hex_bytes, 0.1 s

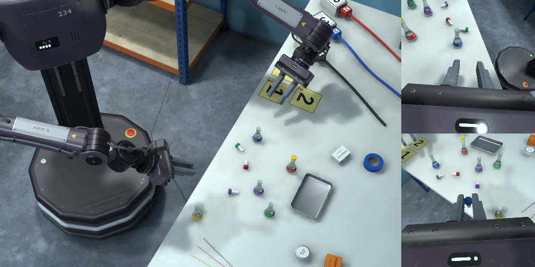R -39 1402 836, 80 57 16, 20 0 -98, 14. L 222 1448 1119, -58 57 -59, -72 0 70, 31. Camera 1527, 0 83 56, 100 1 0

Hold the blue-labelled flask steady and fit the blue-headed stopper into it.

800800800800800800FFF8237D18727CE801820B86
